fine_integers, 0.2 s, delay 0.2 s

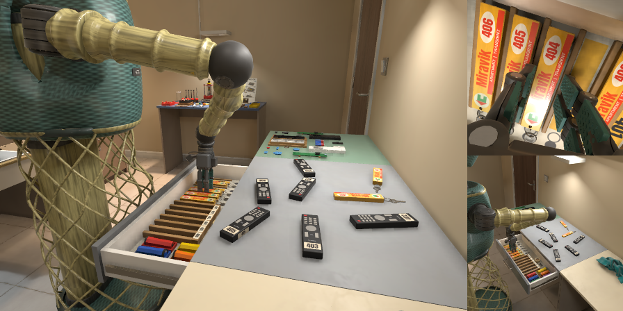R 418 67 717, -2 -13 -99, 13 98 -14, 37. Base. Camera 677 -1004 1214, -12 94 -31, 99 12 -1
41783,6721,71749,-2097,-31116,2109,3683,0,0,0

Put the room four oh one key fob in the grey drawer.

42925,6246,75839,-3306,-30955,2093,3686,2,0,2
